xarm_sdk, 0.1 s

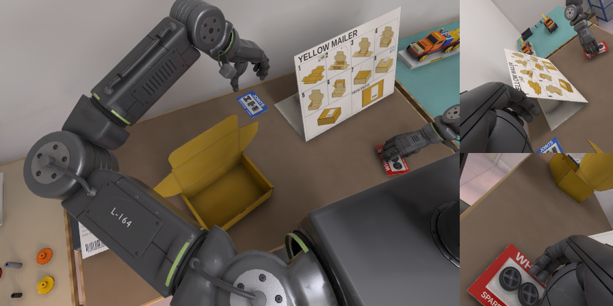R 258 -396 21, 0 0 -100, 22 98 0, 40, tips 13 9 104, 18 62 105, 4 62 105, -11 61 102, -23 58 92. L 468 45 348, -1 -1 -100, -20 98 0, 56, tips 13 -5 104, 18 -73 105, 3 -74 105, -11 -74 102, -23 -76 91. Base. Camera 92 223 793, 44 -14 -89, -36 -93 -3
right.set_servo_cartesian([258.1, -395.8, 21.2, 179.9, -0.1, 167.2])
right.set_gripper_position(424)
right.move_thumb(13.0, 8.9, 104.4)
right.move_index(17.9, 61.8, 105.2)
right.move_middle(3.5, 61.7, 105.3)
right.move_ring(-10.7, 61.0, 102.2)
right.move_little(-23.2, 58.2, 91.7)
left.set_servo_cartesian([468.4, 45.4, 348.4, -179.8, -0.9, -168.5])
left.set_gripper_position(589)
left.move_thumb(12.5, -4.9, 104.4)
left.move_index(17.6, -73.2, 105.1)
left.move_middle(3.1, -73.5, 105.4)
left.move_ring(-10.8, -74.0, 102.1)
left.move_little(-23.3, -76.0, 91.4)
base.move(0.0, 0.0, 0.0)

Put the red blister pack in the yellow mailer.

right.set_servo_cartesian([261.7, -358.1, 58.4, 179.9, -0.1, 169.2])
right.set_gripper_position(270)
right.move_thumb(13.0, 21.6, 102.7)
right.move_index(17.7, 54.9, 104.1)
right.move_middle(3.6, 58.2, 104.7)
right.move_ring(-10.4, 58.5, 101.5)
right.move_little(-23.2, 58.1, 91.7)
left.set_servo_cartesian([468.0, 45.8, 348.6, -179.8, -0.8, -168.5])
left.set_gripper_position(585)
left.move_thumb(13.1, -4.7, 104.3)
left.move_little(-23.6, -75.9, 91.5)
base.move(0.0, -0.1, 0.0)
